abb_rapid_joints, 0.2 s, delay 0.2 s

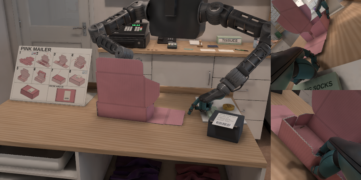R joints 66 30 -87 91 45 -56 45, 572 -36 44, -5 -3 -100, 89 44 -6, 0, tips 16 42 123, 21 56 124, 4 52 126, -12 51 122. L joints 43 74 -74 97 116 -24 -56, 496 335 4, 11 -13 -99, -66 73 -17, 0, tips 33 -78 94, 28 -110 122, 6 -40 64, -10 -38 59. Torso joints 418. Base. Camera 1666 606 547, -83 -45 -34, -47 88 0
T_ROB_R: MoveAbsJ [65.5,29.7,-87.0,91.2,45.0,-55.8,44.8], vmax, fine, tool0;
T_ROB_R: g_MoveTo 0.0;
T_ROB_R: Set_thumb [15.6,41.8,123.1];
T_ROB_R: Set_index [20.9,55.8,123.9];
T_ROB_R: Set_middle [3.7,52.0,125.6];
T_ROB_R: Set_ring [-12.2,50.6,122.0];
T_ROB_L: MoveAbsJ [42.6,73.9,-74.0,97.0,115.9,-23.8,-56.2], vmax, fine, tool0;
T_ROB_L: g_MoveTo 0.0;
T_ROB_L: Set_thumb [32.7,-77.8,94.0];
T_ROB_L: Set_index [28.4,-110.4,121.5];
T_ROB_L: Set_middle [5.6,-40.4,64.2];
T_ROB_L: Set_ring [-9.6,-38.1,58.7];
Set_torso [417.5];
Set_base [0.0,0.0,0.0];

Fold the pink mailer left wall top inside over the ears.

T_ROB_R: MoveAbsJ [66.5,30.2,-86.2,92.5,46.1,-57.4,44.6], vmax, fine, tool0;
T_ROB_R: Set_thumb [18.7,70.3,108.8];
T_ROB_R: Set_index [20.0,41.3,117.5];
T_ROB_R: Set_middle [4.7,39.0,117.7];
T_ROB_R: Set_ring [-12.2,50.5,122.0];
T_ROB_L: MoveAbsJ [42.5,73.8,-73.9,96.9,116.0,-23.7,-56.3], vmax, fine, tool0;
T_ROB_L: Set_thumb [32.8,-77.7,94.2];
T_ROB_L: Set_index [29.1,-110.2,121.2];
T_ROB_L: Set_middle [5.5,-40.5,63.8];
T_ROB_L: Set_ring [-9.7,-37.6,58.6];
Set_base [0.0,0.1,0.0];
